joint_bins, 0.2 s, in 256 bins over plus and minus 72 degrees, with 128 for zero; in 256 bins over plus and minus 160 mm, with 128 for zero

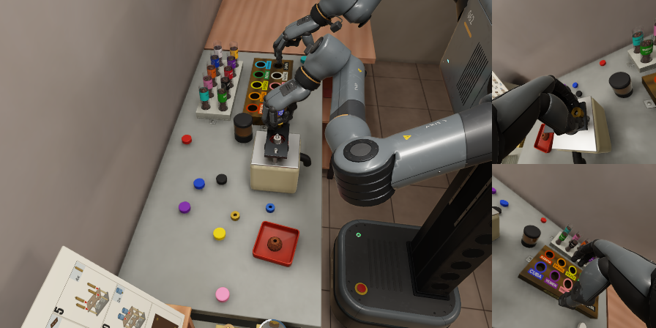R joints 42 99 -65 140 37 -51 79, 490 -260 996, 1 0 -100, 100 -1 1, 73, tips 17 2 123, 28 91 125, 6 91 125, -13 40 67. L joints 67 38 -80 118 38 -101 116, 512 3 977, 0 0 -100, -91 -41 0, 18, tips 17 -26 124, 25 -63 125, 6 -59 126, -13 -40 66. Torso joints 703. Base. Camera 472 717 1642, 12 -64 -76, -99 -16 -2

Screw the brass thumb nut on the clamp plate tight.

128 128 128 128 128 128 128 194 128 128 128 128 128 128 128 128 128 128 128 128 128 133 126 131 125 137 118 3 129 117 125 127 133 126 128 133 126 128 128 126 128 128 128 128
